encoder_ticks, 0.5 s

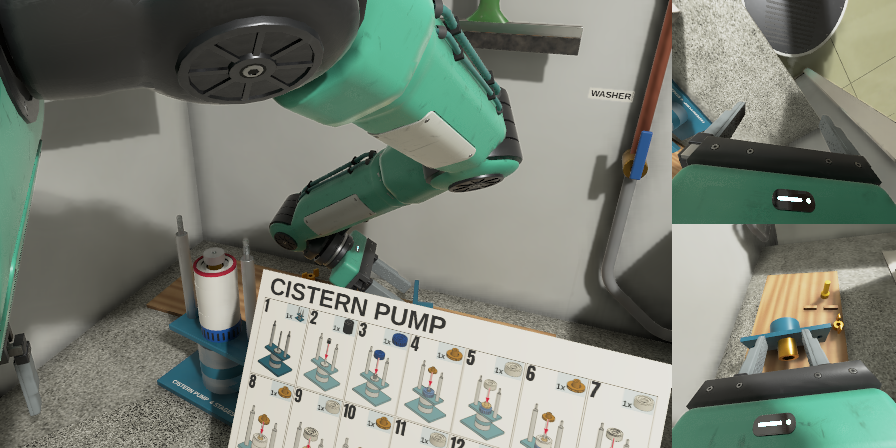R joints 48 48 -85 67 43 -103 -29, 478 -579 869, -42 -71 -57, -86 51 0, 52. L joints 13 10 -54 116 18 -115 61, 347 3 942, 0 0 -100, 0 100 0, 110. Torso joints 837. Base. Camera -203 -198 1402, 83 -32 -46, -36 -93 0
2590,2594,1083,2814,2535,880,1718,52,2200,2159,1428,3368,2255,741,2744,110,837,0,0,2048

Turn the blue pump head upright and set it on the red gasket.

2570,2558,1082,2750,2526,916,1714,52,2200,2160,1428,3368,2255,741,2744,110,837,0,0,2048
